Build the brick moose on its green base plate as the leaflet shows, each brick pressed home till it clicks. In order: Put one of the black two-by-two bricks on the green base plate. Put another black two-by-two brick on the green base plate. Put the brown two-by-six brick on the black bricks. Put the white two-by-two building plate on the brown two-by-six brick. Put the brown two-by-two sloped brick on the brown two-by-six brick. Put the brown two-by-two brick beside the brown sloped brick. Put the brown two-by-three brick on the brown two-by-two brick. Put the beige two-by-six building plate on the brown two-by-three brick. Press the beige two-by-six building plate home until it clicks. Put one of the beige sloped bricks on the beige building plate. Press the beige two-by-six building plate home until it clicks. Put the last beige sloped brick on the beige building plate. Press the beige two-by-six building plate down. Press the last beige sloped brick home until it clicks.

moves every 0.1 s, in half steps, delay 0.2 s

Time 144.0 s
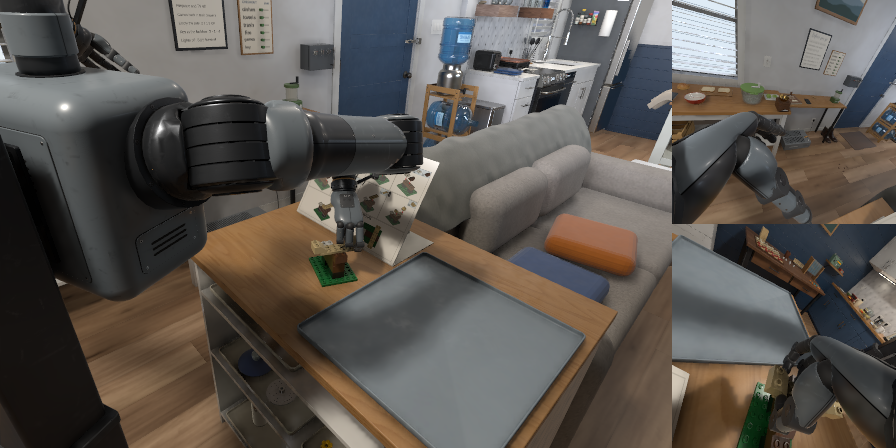C530 R510633463500600500513500401017t517522607i526567609m506544575r487540566e522551409 L374539496557567547567495426096t517513622i529394623m506393625r482393621e295548415

Rt501506499i500492498m500500497r500500497
Rm500500497r500500497
Rm500500497r500500497
Rm500500497r500500497
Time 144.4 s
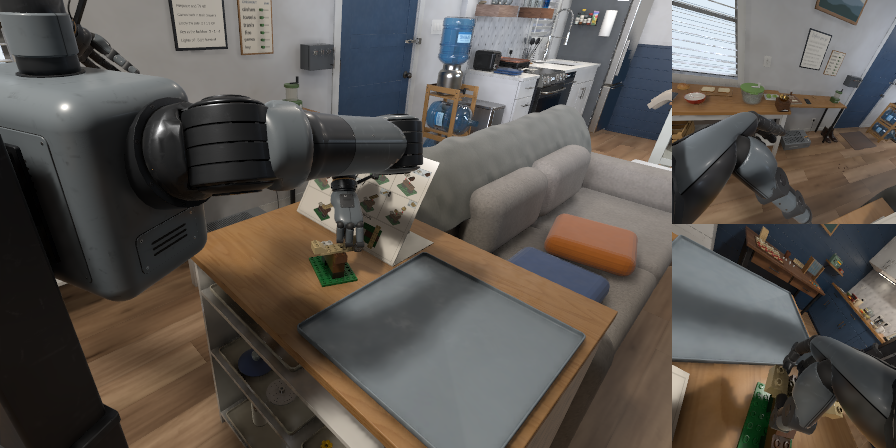C530 R510633463500600500513500401015t517524608i526566609m506544571r487540562e522551409 L374539496557567547567495426096t517513622i529394623m506393625r482393621e295548415

hold
Rm500500497r500501497
hold
hold
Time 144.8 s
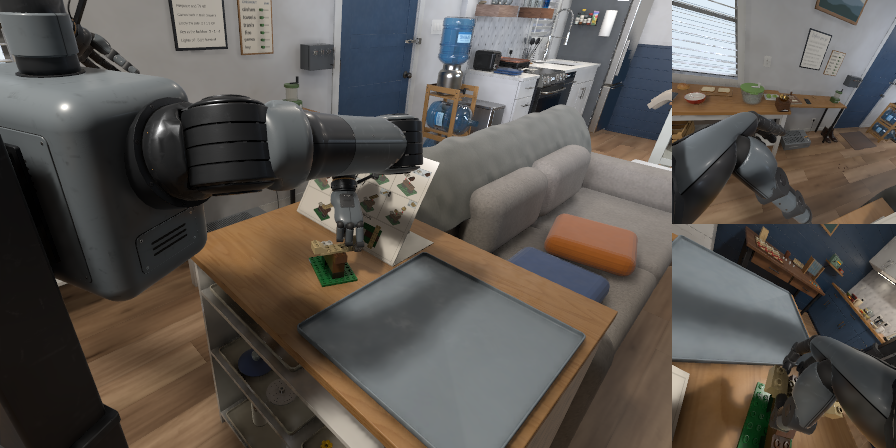C530 R510633463500600500513500401015t517524608i526566609m506544567r487540559e522550409 L374539496557567547567495426096t517513622i529394623m506393625r482393621e295548415

Rt500503499i500496499
Rt500499500i500499500m500500501r500499501
Ri500501500
Rt500498500i500502500
Rt500498500i500502500
Rt500497500i500503500
Rt500492500i501508499m500500503r500500503
Rt500494499m500500505r500500505
Rt500497499m500500506r500499506
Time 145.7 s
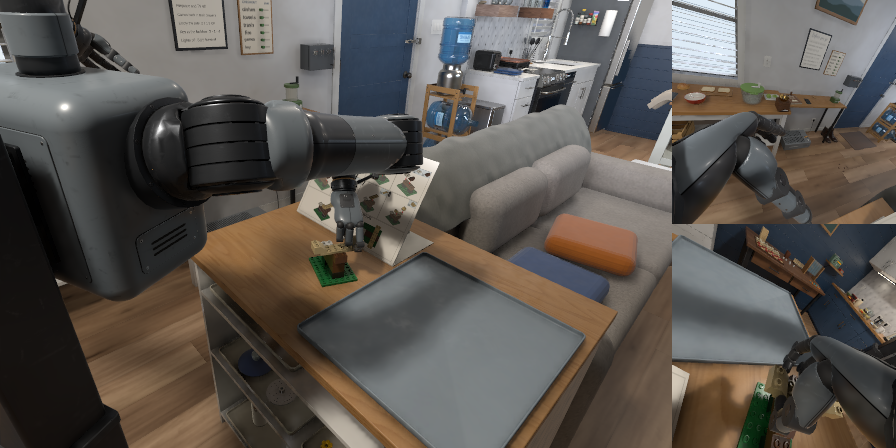C530 R510633463500600500513500401019t517521608i526569610m506544566r487540558e522551409 L374539496557567547567495426096t517513622i529394623m506393625r482393621e295548415

Rm500500505r500500505
Rm500500504r500500504
hold
hold
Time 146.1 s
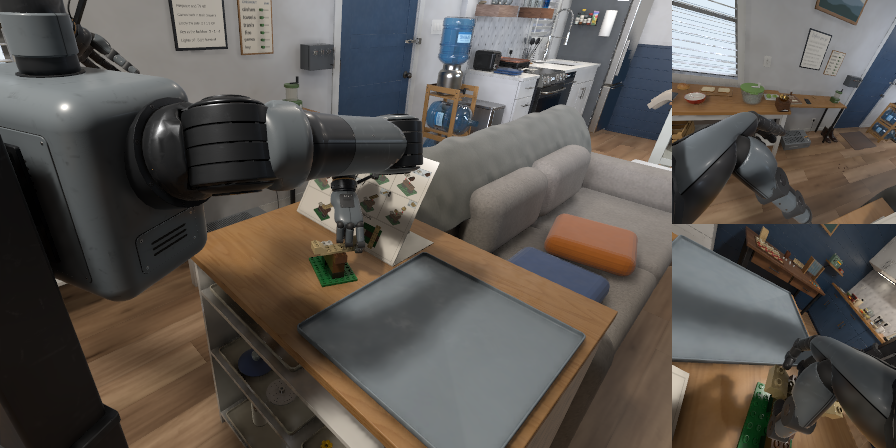C530 R510633463500600500513500401027t517516607i527576609m506544572r487540564e522551409 L374539496557567547567495426096t517513622i529394623m506393625r482393621e295548415

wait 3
R500494500
R500490500
R500482500
R500474498500502500500e508480495
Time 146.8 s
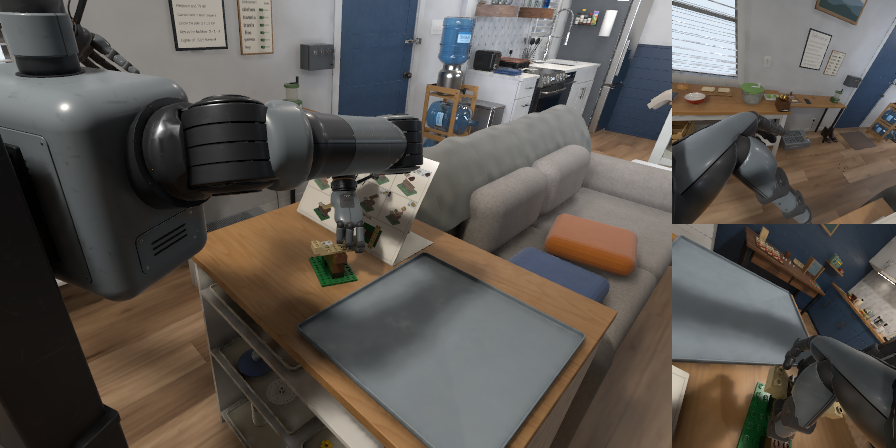C530 R510632463500600500513500401027t517516607i527576609m506544575r487540567e523550409 L374539496557567547567495426096t517513622i529394623m506393625r482393621e295548415

R500466498502506500500e510474495
R502458498502510500500
R503452494506522497500
R507446491510538497500
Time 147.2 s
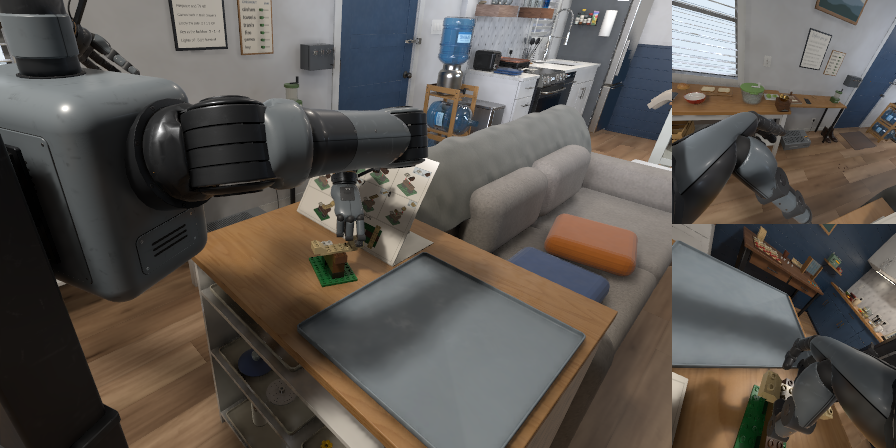C530 R510627463500600501511501401027t517516607i527576609m506544575r487540567e524547408 L374539496557567547567495426096t517513622i529394623m506393625r482393621e295548415

R511440487512554499500
R513434485516566500500
R512432483518572500500e541458430 Le500498500
R512432481520574502500e537452424
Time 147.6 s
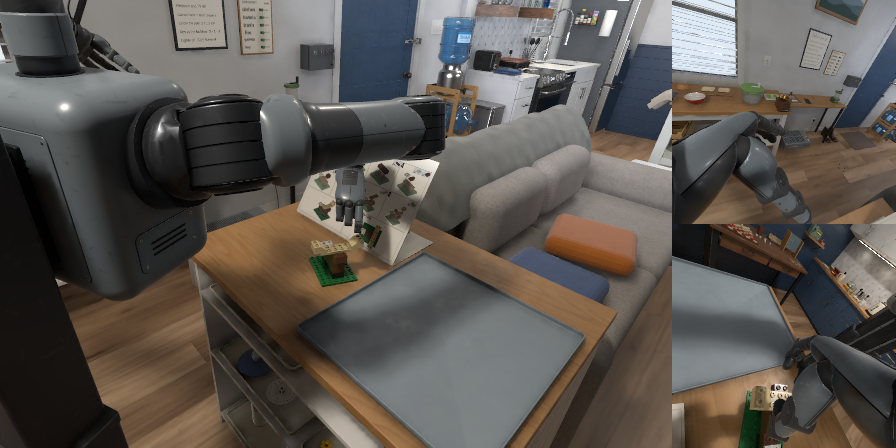C530 R512616461503600507484508402027t517516607i527576609m506544575r487540567e530541402 L374539496557567547567495426096t517513622i529394623m506393625r482393621e295548415

R510440483519566506500
R509448485517556506500
R507462491513540505500
R506478495509526505500
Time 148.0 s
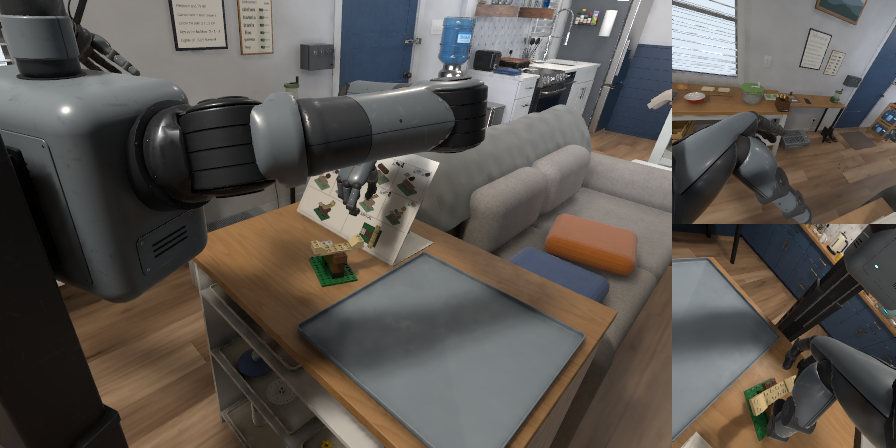C530 R514601458509598519437520425027t517516607i527576609m506544575r487540567e538532386 L374539496557567547567495426096t517513622i529394623m506393625r482393621e295548415

R502490498
hold
R500500502500500500500
hold
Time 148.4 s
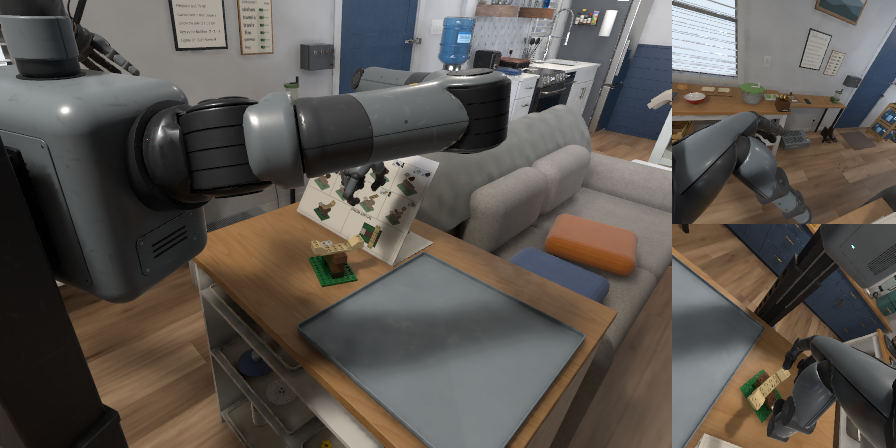C530 R515596456510597524422523442027t517516607i527576609m506544575r487540567e540529377 L374539496557567547567495426096t517513622i529394623m506393625r482393621e295548415

hold
R500500498
hold
hold
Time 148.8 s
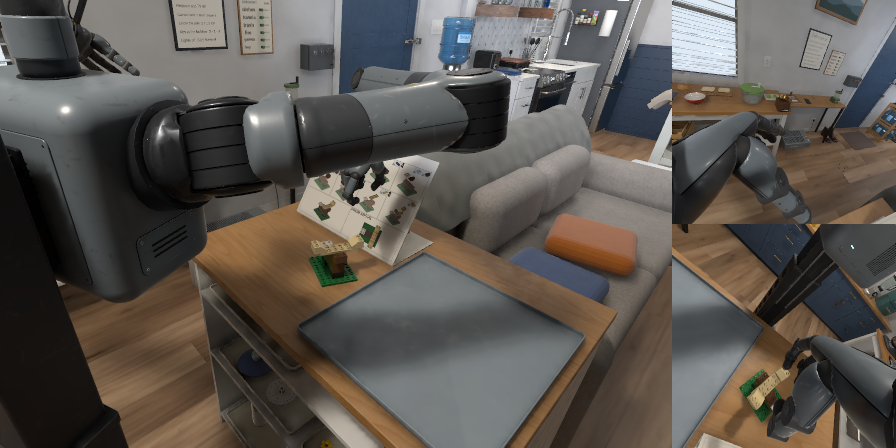C530 R515596457511597524422523442027t517516607i527576609m506544575r487540567e540529377 L374539496557567547567495426096t517513622i529394623m506393625r482393621e295548415

hold
hold
hold
hold
